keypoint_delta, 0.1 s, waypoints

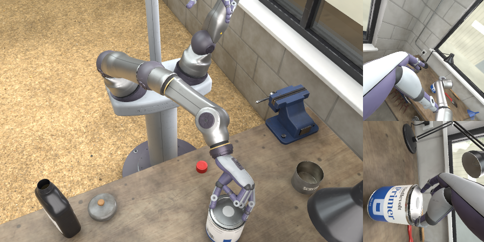R 135 847 426, -26 73 -63, 87 -11 -49, 42, tips 8 4 137, 26 93 139, 6 32 79, -11 28 70. L 90 566 974, -25 34 -90, -97 -10 23, 106, tips 17 12 136, 28 -115 137, 5 -116 138, -18 -116 134. Camera 1881, 0 75 66, 100 0 0

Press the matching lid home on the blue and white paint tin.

R501503500502498498494500502t508495502i501510501m500502514r500500513 L500500500
